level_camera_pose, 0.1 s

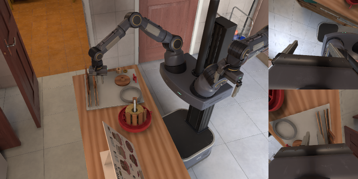R -229 1059 1169, 0 100 0, -100 0 -1, 25. L 446 828 872, -1 100 0, -52 0 86, 110. Base. Camera 1233, 0 69 72, 100 0 0
R443765542500600500400500499025 L611707468499600500448500586110 B500500500

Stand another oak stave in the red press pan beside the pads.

R432768549500600500400500491025
